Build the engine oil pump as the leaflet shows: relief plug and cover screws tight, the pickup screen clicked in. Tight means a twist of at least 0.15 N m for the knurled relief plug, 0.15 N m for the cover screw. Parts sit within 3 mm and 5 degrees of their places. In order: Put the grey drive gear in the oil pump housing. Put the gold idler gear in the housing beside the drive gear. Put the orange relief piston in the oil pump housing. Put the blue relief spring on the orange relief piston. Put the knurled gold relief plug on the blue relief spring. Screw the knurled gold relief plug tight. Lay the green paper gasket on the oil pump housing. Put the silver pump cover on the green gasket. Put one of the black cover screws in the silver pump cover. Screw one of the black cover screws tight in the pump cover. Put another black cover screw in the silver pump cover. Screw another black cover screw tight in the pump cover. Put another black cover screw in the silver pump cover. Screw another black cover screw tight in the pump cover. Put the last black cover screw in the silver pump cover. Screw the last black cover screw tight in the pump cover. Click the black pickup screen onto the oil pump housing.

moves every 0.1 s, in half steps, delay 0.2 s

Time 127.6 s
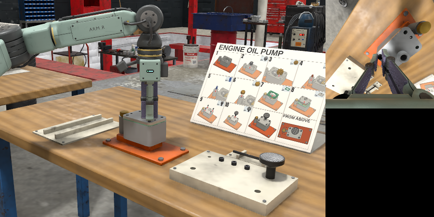C516 R491569498500600500518500598010e403526493

R498500501500618500500
R498500501500616500500e498508501
R498500501500618500500
R498500501502616499500e497498500
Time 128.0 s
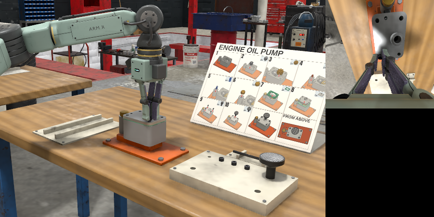C516 R491569498500600500586500552010e403526493

R498500501500618497500e495480497
R498500501499616498500e496488498
R500500500500618500500
R500500500500616500500e504512502
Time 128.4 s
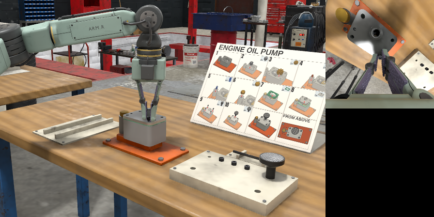C516 R491569498500600500595500469010e402524492

R500500500500618500500
R500500500500608500500e501512502
R500500500499568498500
R500500500499528498500
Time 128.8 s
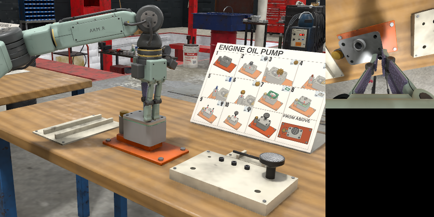C516 R491569498500600500542500409010e403527493

hold
R500500500500500500500
R500500500500492500510
R500500500500452500507e499490498
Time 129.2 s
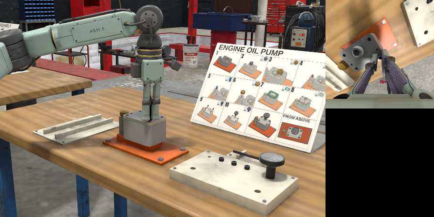C516 R491569498500600500530500405010e403528493

R497500500500408500500
R497500500500386500500e496486498
R500500500500380500500
R500500500498382501500e497482497
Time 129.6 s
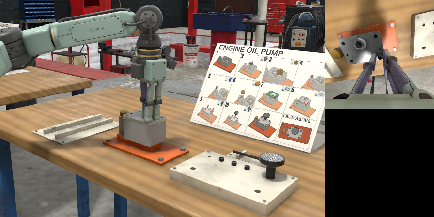C516 R491569498500600500576500435017e402526493

R499500498498382501500
R499500498501380502500e497482497
R500500497501382502500e499478496
R502500499500384500500
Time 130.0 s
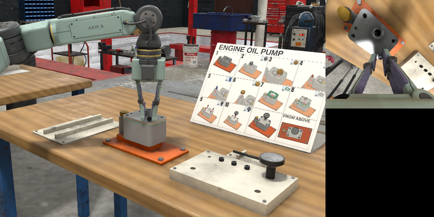C516 R491569498500600500598500517017e402523492

R502500499500382500500e496480495
R502500499500382500500
R502498499500382500500e501478494
R502500499500382500500e499474493
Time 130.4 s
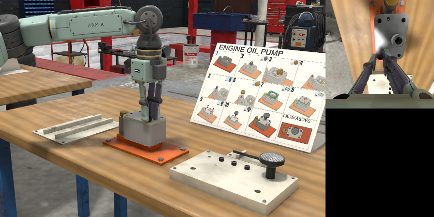C516 R491569498500600500552500586017e401518491

R501500502498380501500
R501500502498382501500e501474492
R503500500500382500500
R503498500500382500500
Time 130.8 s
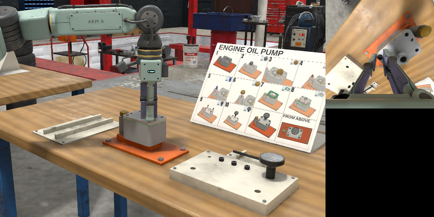C516 R491569498500600500467500594017e402513490

R500500500500382500500e498502501
R500500503500382500500
R501500502500380500500e500500500
R500500500500382500500e500500500
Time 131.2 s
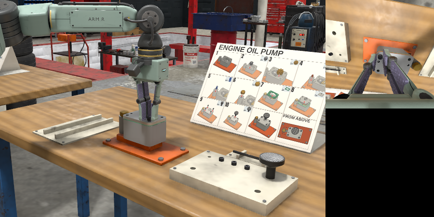C516 R491569498500600500407500536017e401512489

R500500500500384500500
R500500503498384501500e500502500
R498500501498380501500
R498500501500380500500
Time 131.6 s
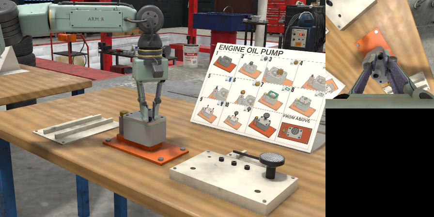C516 R491569498500600500412500453017e401511489

R498498501501390502500
R498500501500430500500
R500500500500472500500
R500500500
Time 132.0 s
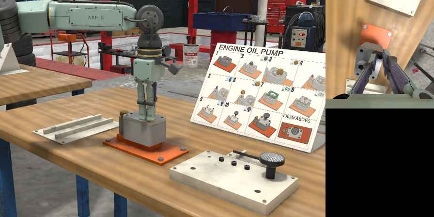C516 R491569499500600500466500406017e401509488

hold
R500500500500508500490
R500500500500548500500
R502500499500592500500e501520507
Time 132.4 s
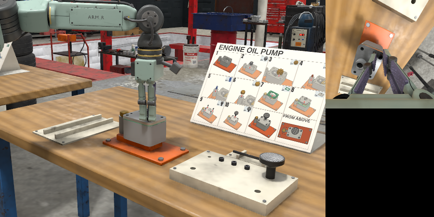C516 R491569499500600500466500406016e401509488

R502500499500612500500
R502500499499618498500e499524508
R500500500499620498500
R500500500500620500500e501524507
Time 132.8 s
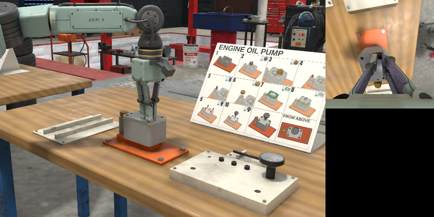C516 R491569498500600500411500454010e402514490

R499500498500618500500
R499500498500620500500e501520504
R499500498499618498500
R499500498499618498500e501518504
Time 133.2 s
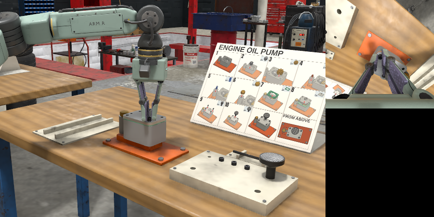C516 R491569498500600500408500538010e402519491

R499500498500620500500
R499500498502618499500e503514503
R497500500500618500500
R498500501500616500500e503516503
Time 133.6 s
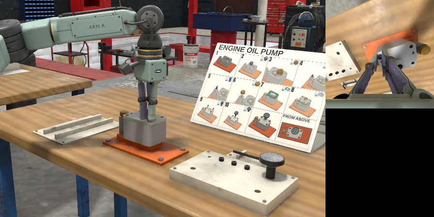C516 R491569498500600500470500595010e402523492

R498502501500618500500
R498502501500618500500e501512502
R498500501500618500500e499494498
R498500501500620500500e495482497
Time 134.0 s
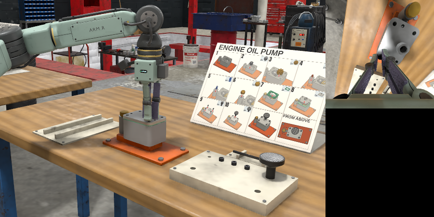C516 R491569498500600500552500585010e403526493

R498502501499616498500e497494500
R498502501499618498500
R498502501500620500500e501512502
R500500500502618499500
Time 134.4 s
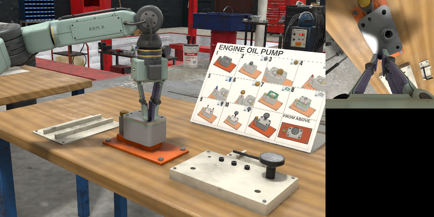C516 R491569498500600500599500515010e402526493

R500500500502618499500e496488498
R500500500500618500500e497480497
R500500500500620500500
R500500500500612500500e501510502
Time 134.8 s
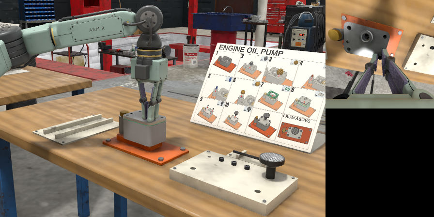C516 R491569498500600500576500435010e402525492

R500500500499572498500
R500500500500526500500
hold
R500500500500500500500
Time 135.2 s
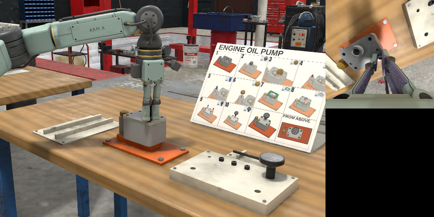C516 R491569498500600500532500405010e403526493

R500500500500492500510
R498500501500452500506
R497500500500408500500e496488498
R499502498500388500500
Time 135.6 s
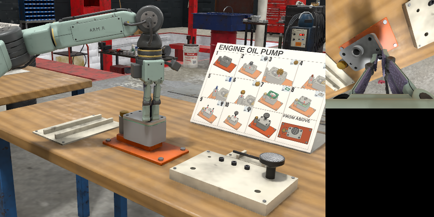C516 R491569499500600500545500411014e403526493

R499500498498384501500e497482497
R499500498498382501500
R500500500500380500500e497482497
R500500497500382500500e496478495
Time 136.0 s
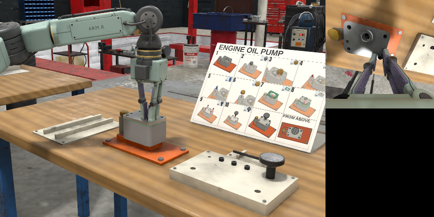C516 R491569498500600500596500474016e402523492

R500500497500384500500
R500500500500380500500e499480496
R502500499498382501500
R502500499498382501500e502474493
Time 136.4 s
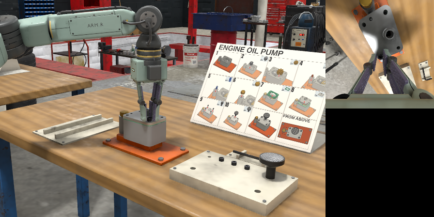C516 R491569498500600500583500556016e401519491

R502500499500380500500
R500498500501380502500e501472492
R502500499498384501500e502470490
R503500500500380500500
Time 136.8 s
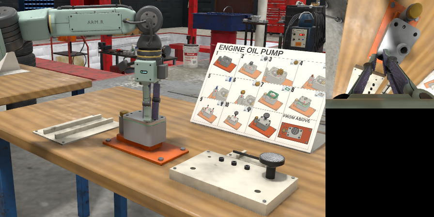C516 R491569498500600500511500599016e401514490

R501500502500382500500e501502502
R501500502500384500500
R501502502498382501500
R500500500498380501500e503502500
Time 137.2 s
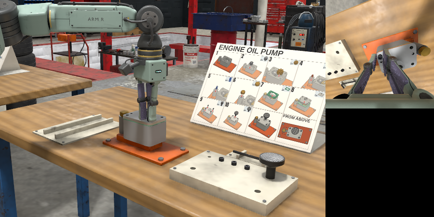C516 R491569498500600500431500573016e401512489

R501498502500382500500
R500500503500382500500e500500500
R498500501501382502500e501504502
R498500501501382502500
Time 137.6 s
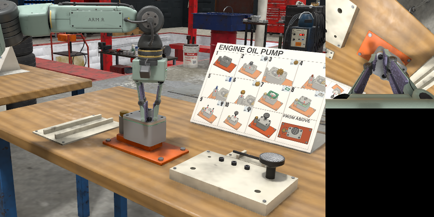C516 R491569498500600500400500494016e401511489

R501500502500384500500e500500500
R500500500500384500500
R498500501500390500500
R498500501500428500500
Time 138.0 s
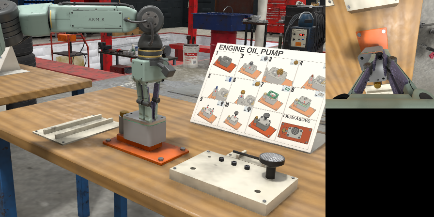C516 R491569498500600500439500421016e402511489

R500500500500472500500
hold
R500500500
R500500500500508500490
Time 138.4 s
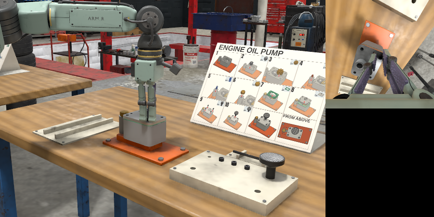C516 R491569499500600500468500405016e401510488

R500500500500548500500
R502500499499592498500
R500500500500614500500e499526508
R500502500500618500500
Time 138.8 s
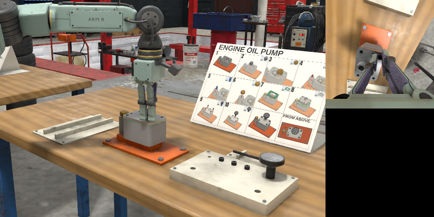C516 R491569498500600500438500422010e401513490

R500502500500620500500e502522506
R500502500499620498500
R500502500500618500500e501518504
R499502498500620500500
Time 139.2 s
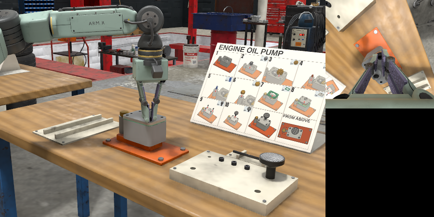C516 R491569498500600500400500496009e402518491

R499502498500620500500e501520504
R499502498499618498500
R499502498499618498496e498520504
R497502500500616500500
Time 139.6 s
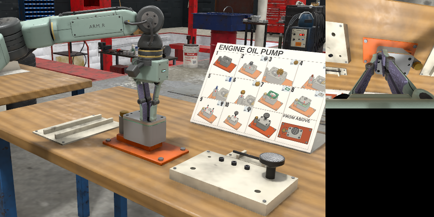C516 R491569498500600500434500575009e402522492

R497502500500616500500e500514503
R498502501500620500500
R498502501499620498500e500516503
R498502501499618498500e498510501
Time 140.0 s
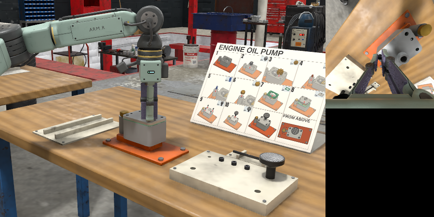C516 R491569498500600500513500599009e403526493

R498502501500620500500e497484497
R498502501500618500500e497482497
R498502501502616499500
R498502501502618499500e500514503
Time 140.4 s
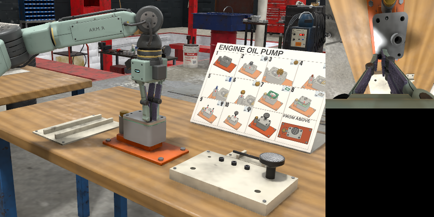C516 R491569498500600500584500554009e402525492

R498502501500618500500
R500502500500620500500e497498500
R500502500500618500500e497482497
R500502500500618500500e499490498
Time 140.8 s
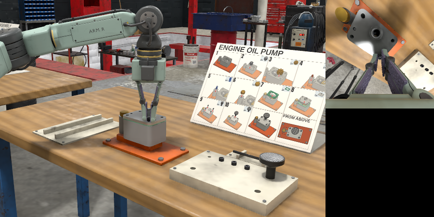C516 R491569498500600500595500470009e402527493

R500502500500616500500
R500502500500610500500e501512502
R500502500500570500500
R500502500500528500500
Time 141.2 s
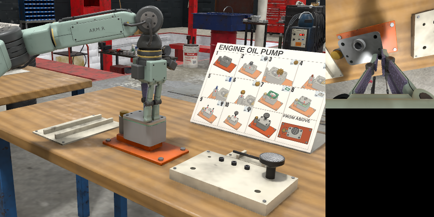C516 R491569498500600500542500409009e403527493

hold
hold
R498502501500452500510
R497502500500404500508e494492499
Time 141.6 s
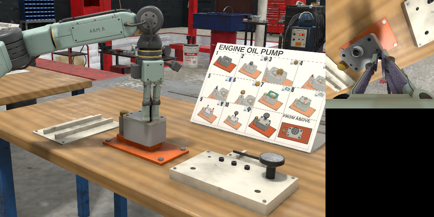C516 R491569498500600500530500405009e403527493

R497502500498382501500e493486498
R499502498498380501500e497482497
R502500499500378500500
R502498499500382500500e497482497
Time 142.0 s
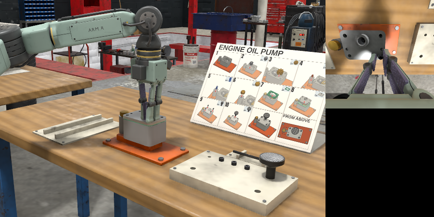C516 R491570498500600500588500453017e402525492

R499500498500380500500
R499500498500382500500e499478496
R502500499498382501500
R502498499498384501500e501476494
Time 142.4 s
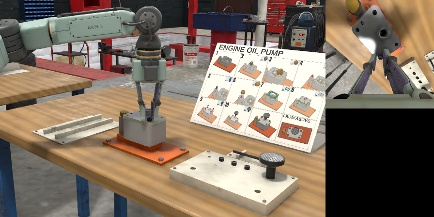C516 R491570498500600500593500538017e401521492

R502500499500384500500
R502500499501382502500e499474493
R502500499498380501500
R502500499498380501500e501472492
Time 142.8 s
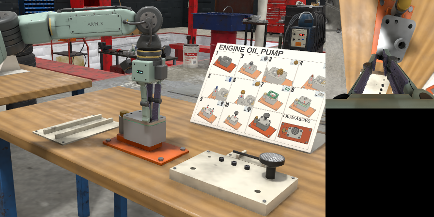C516 R491570498500600500532500595017e401516490

R501500502500380500500
R501500502501382502500
R503500500500382500500e500500500
R503500500500382500500
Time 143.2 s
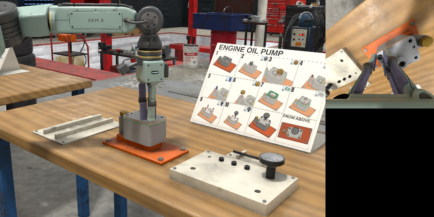C516 R491570498500600500448500585017e401511489

R500500500500382500500
R498500501500382500500e500502500
R500500503498384501500
R500500503498380501500e501504502
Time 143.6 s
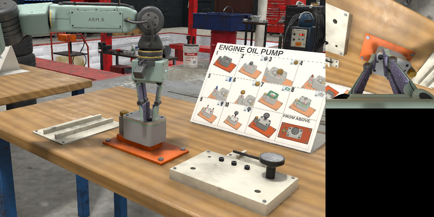C516 R491570498500600501401500516017e401511489

R501498502500380500500
R498500501500380500500
R498500501500382500500
R498500501500390500500
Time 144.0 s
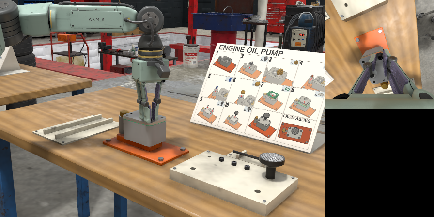C516 R491570498500600500424500435017e401510489

R500500500500430500500
hold
R500500500500496500500
hold
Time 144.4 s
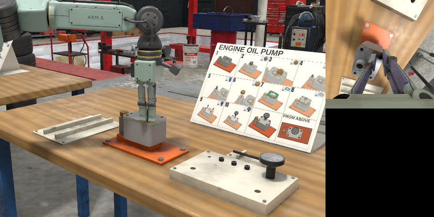C516 R491570499500600500468500405017e401508488

R500500500500508500490
R500500500500548500500e503508503
R502500499500592500500
R500500500500616500500e502524509
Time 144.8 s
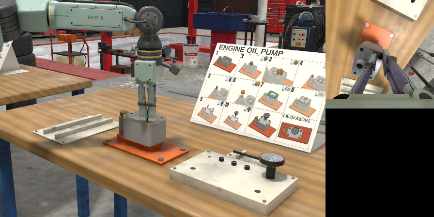C516 R491570498500600500455500411011e401509488

R500502500500620500500
R500502500502618499500e501522507
R500502500500616500500
R500502500500618500500e501524507
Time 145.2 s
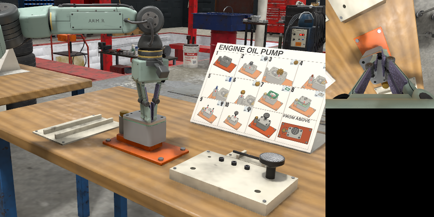C516 R491570498500600500403500475009e401514490

R499502498499618498500
R499502498499618498496e499522506
R499502498500616500500
R499502498500616500500e501520504
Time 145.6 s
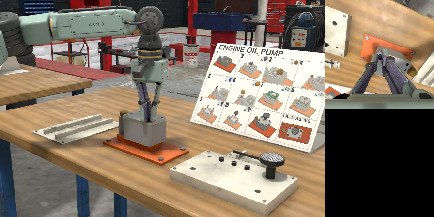C516 R491570498500600500418500558009e402519491

R499502498500618500500
R497502500499618498500e498520504
R497502500499618498500
R498502501500618500500e500516503
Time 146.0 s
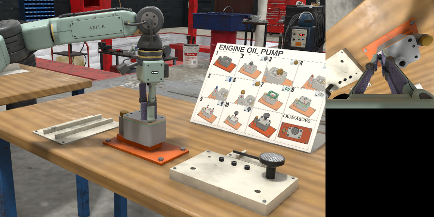C516 R491570498500600500491500600009e402523492

R498502501500616500500
R498502501500618500500e501512502
R498502501500618500500
R498502501500620500500e496490498
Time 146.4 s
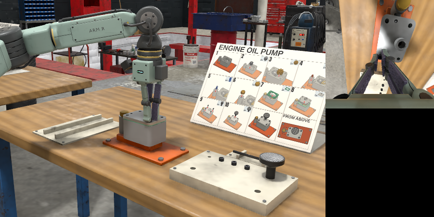C516 R491570498500600500569500572009e403527493

R498502501499618498500e495478497
R498502501499618498500
R498502501500616500500e498508501
R500502500500618500500
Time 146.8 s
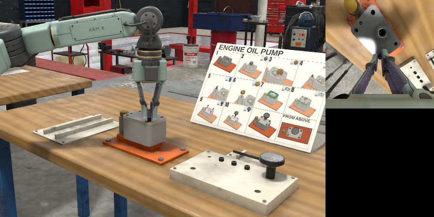C516 R491570498500600500600500494009e402526493

R500502500502620499500e500516503
R500502500499620498500e501512502
R500502500499612498500
R500502500500568500500
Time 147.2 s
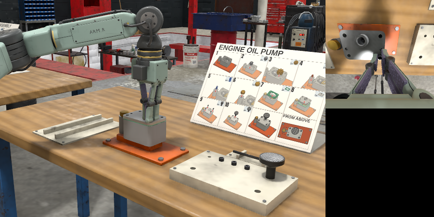C516 R491570498500600500559500419009e403528493

R500502500500526500500
hold
hold
R498502501500452500510e497494500
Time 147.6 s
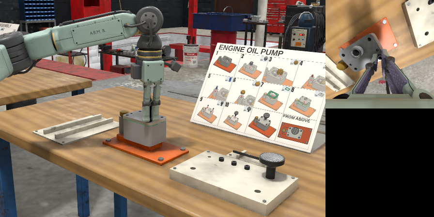C516 R491570498500600500532500405009e403530493

R497502500500404500508e491462495
R497502500500382500500e489452493
R500502497498378501500e495464494
R502500499498380501500
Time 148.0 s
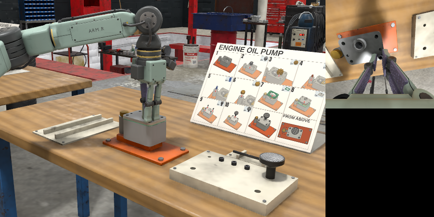C516 R491570498500600500576500435017e402524492

R500500500500384500500e499480496
R499500498501384502500
R500498497501384502500e498476494
R503500497500382500500
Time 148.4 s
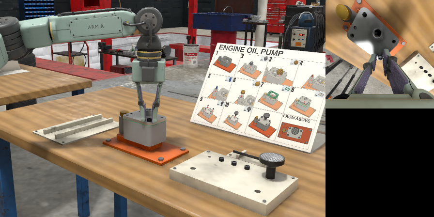C516 R491570498500600500598500517017e401520491

R500500500500382500500
R500500500500380500500
R502500499500382500500e501482494
R502500499500382500500
